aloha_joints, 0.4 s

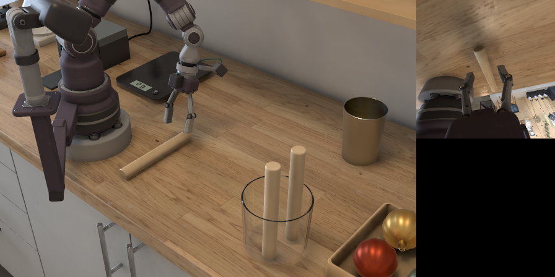R joints -28 38 -33 118 -9 41 -41, 193 -37 62, -21 -22 -95, 70 -72 1, 50. Camera 236 -1083 738, 2 82 -57, 100 -4 -3
[-0.482, 0.663, -0.584, 2.064, -0.157, 0.710, -0.717, 0.54]

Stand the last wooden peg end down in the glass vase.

[-0.477, 0.695, -0.568, 2.059, -0.164, 0.694, -0.713, 0.54]
